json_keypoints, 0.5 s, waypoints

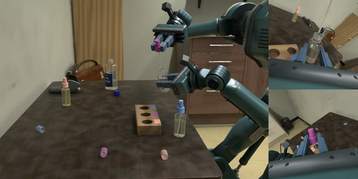R 500 18 987, 64 66 -39, 72 -70 1, 23. L 471 -14 861, 56 -80 -22, -72 -60 36, 32. Base. Camera 773 872 1111, -21 -93 -29, -98 22 0
{"right": {"points": [422.5, -61.0, 1033.6, 484.1, 33.1, 986.6, 515.1, 3.1, 986.9]}, "left": {"points": [403.7, 81.6, 887.7, 452.0, -29.9, 870.7, 489.1, 1.0, 851.9]}, "base": [0.0, 0.0, 0.000]}

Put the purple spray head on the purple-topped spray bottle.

{"right": {"points": [413.1, -71.8, 991.2, 476.5, 20.8, 944.5, 504.0, -5.8, 944.7]}, "left": {"points": [403.6, 81.8, 887.9, 455.4, -26.8, 869.1, 485.5, -1.7, 853.8]}, "base": [0.1, 0.2, 0.000]}
